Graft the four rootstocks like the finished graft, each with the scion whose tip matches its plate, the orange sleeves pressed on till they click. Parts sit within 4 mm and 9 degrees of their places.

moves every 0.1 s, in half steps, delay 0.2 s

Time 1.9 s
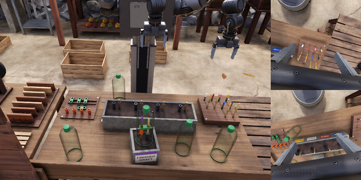C539 R529633508500600500600500499110e478538547 L633655515500600500600500499110e659561566

hold
R500496500 L500496500
R500484500e500484500 L500484500e500484500
R500468500e500468500 L500468500e500468500
R498454502e500456500 L498454500e500456500
R498448502e498452504 L498446502e498452504
R500448500e500452504 L500446502e498452504
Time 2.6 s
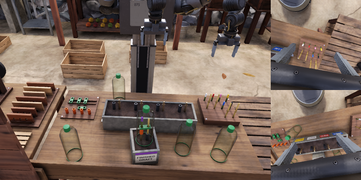C539 R529627508500600500600500499110e478532547 L633649515500600500600500499110e659555566

R500454500e500456502 L500454502e500456500
R500458500e500458500 L500460500e500458498
R500458500e500458500 L500460500e500458500
R500458500e500458500 L500458500e500456500
R498460502e500458498 L498458500e500458498
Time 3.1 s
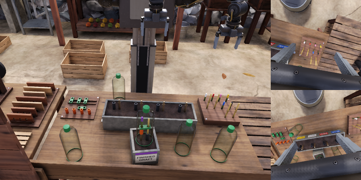C539 R529615508500600500600500499110e478520547 L633637515500600500600500499110e659543566

R498458502e500458498 L498458500e500458498
R500462500e500460498 L500462500e502460498
R500474500e502466494 L500474500e502468496
R500490500
L500498500
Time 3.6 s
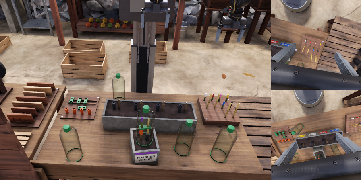C539 R529605508500600500600500499110e478510547 L632627515500600500600500499110e659532566

hold
hold
hold
hold
B503500506
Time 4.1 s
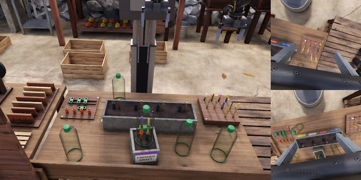C539 R529605508500600500600500499110e478509547 L633626515500600500600500499110e659532566

B511500520
B521501539
R506502494 L506504496 B528501553
B531502558
B530502556
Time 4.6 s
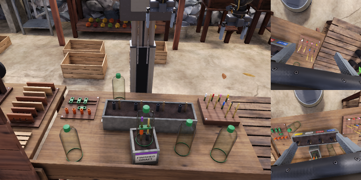C539 R540604502500600500600500510110e487509535 L643626520500600500600500510110e665532572

B524501544
B515501528
B508500511
R488496506 L488492504 B512500502
B527500501
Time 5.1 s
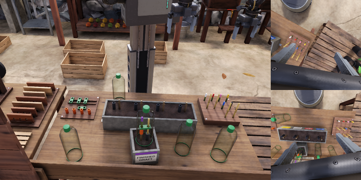C539 R559605494500600500597500524110e500509519 L658627526500600500597500524110e671532582

B540500504
B546500504
L510510482 B542500504
B529500503
B512500502
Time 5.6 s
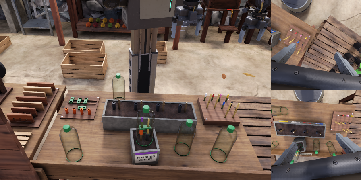C539 R565606473500600501597500525110e506509500 L664627506500600500597500525110e676532564

L488488530
hold
hold
hold
hold
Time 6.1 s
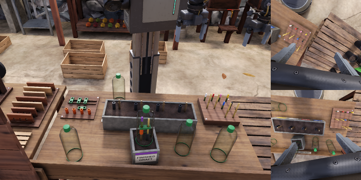C539 R564604474500600499597500525110e506508498 L663626508500600499597500525110e678532564

hold
hold
hold
hold
hold
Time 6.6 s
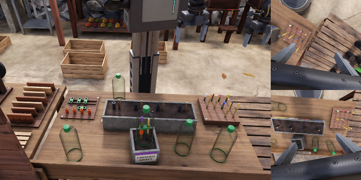C539 R566606469500600501597500525110e507509496 L664627503500600501597500525110e677532561

R498498506 L498498506 B500500500
L506504494
L514504492
L518500502498500500500
L522494518496500500500
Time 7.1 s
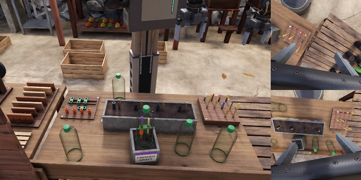C539 R566605471500600500597500525110e507509496 L665627505500600500597500525110e677532562

L528492528494500502500e510506536
L534496528494500502500e510504542
L540502524494502502500e512510546
L542506524494502502500e514518550
L542508530494502504500e516524556
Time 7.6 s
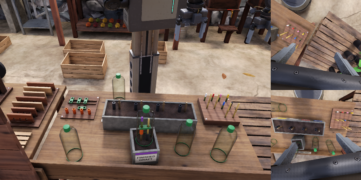C539 R565605472500600500597500525110e507509496 L673626511499600495597502524110e680534572

L540512538494504506500e517532560
L538518542492506506500e517538558
R498498504 L532526540490508506500e517546558
L526534534490512508500e518552556
L518544530490514510500e518564552
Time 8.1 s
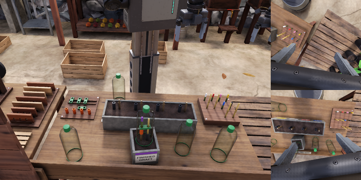C539 R565605472500600500597500525110e507509496 L683630521493599488598509519110e685543588

L508552524490516512500e518570544
L498558518490520512500e518580536
L486564510488526512500e516584526
L474568500488530512500e514586510
L462568486486534512500e512588496
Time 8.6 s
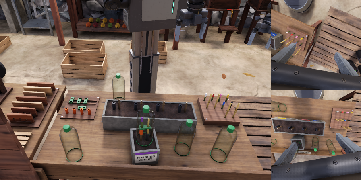C539 R565605472500600500597500525110e507509496 L684644526479596481598521500110e689563599

L452568474486538512500e512590484
L442564463484542512500e508588470
L434560457484546510500e506584460
L430550447482550506500e505568442
L423544437480556504500e501564428
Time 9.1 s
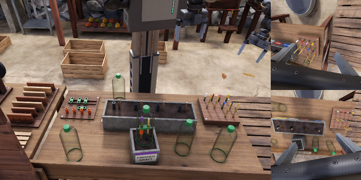C539 R565605472500600500597500525110e507509496 L672662519462590479589529463110e692586594

L425536437480556502500e499550420
L425530439480558498500e495538418
L429518437480558496500e493522406
L435510439482558492500e489510404
L442504444482560490500e485500404
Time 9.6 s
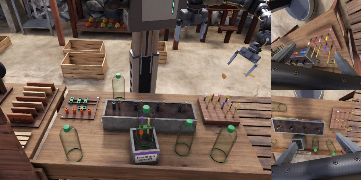C539 R565605472500600500597500525110e507509496 L652671503452586486556518420110e691598573

L450498448482558488500e483488408
L460494450482556484500e481478410
L472490454484554482500e479466416
L482486458486552480500e477458422
L494484462488548478500e477452430
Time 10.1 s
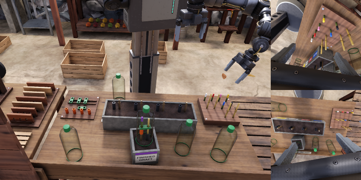C539 R565605472500600500597500525110e507509496 L640670489458591496508500400110e687594548

L506484464488544476500e477452440
L516482468490540476500e476452450
L524482472492536476500e478448456
L530484476494532476500e480452464
L534482478496528478500e480456470
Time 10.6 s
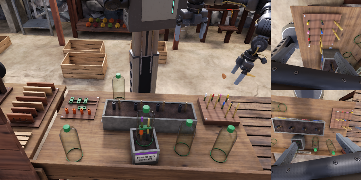C539 R565605472500600500597500525110e507509496 L643666480478598501468493406110e681581533

L534482482496522480500e482458478
L532482484496518482500e486464484
L528484488498516484500e488474486
L524486492498512488500e492478492
L518492494498508490500e494486494
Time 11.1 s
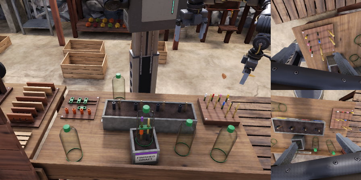C539 R565605472500600500597500525110e507509496 L651661475496600500449498414110e676571527

Le496492496
L502498498
hold
hold
R490508500500502500460 L498502498500504500460
R478518500500506500460 L498506496500508500460
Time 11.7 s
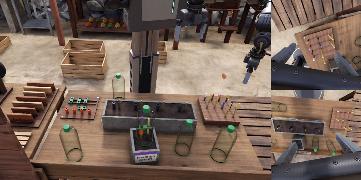C539 R565605472500600500597500525110e507509496 L654660474500600500445500416110e676569526

R456536500500512500460 L494514490500516500460
R438552497500518500460 L492520484500524500460
R420564497500524500460 L490524478500532500460
R412570497500526500460 L490526476500536500460
R410572499500526500467e437534441 L490526476500536500464
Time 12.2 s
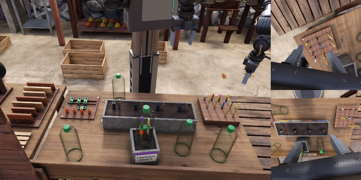C539 R553616471500600500599500512064e499511489 L653664471500600500432500427059e673571523

R408572501500528500500e429550429 L490528474500538500500
R408572501500528500500e419566423 L490528474500538500500
R408570497500526500500e417572429 L488526474498538500500
R408570497500526500500e417576437 L488526474498538500500
R408568499500526502500e414582445 L490526476500538500500
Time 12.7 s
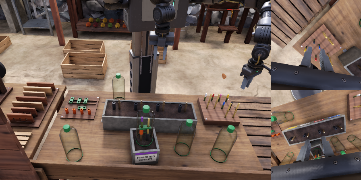C539 R529635471500600500599500488031e480525472 L650672464500600500411500455023e668574516

R408568501500526502500e410586453 L490528476500538500500
R408568499500528500500e406590465 L490526474498536500500
R406570499500528500500e398596473 L490526476498536500500
R404570499500528500500e398594487 L490526480500534500500
R406568499500526500500e400590501 L494522486500528498500e486522488
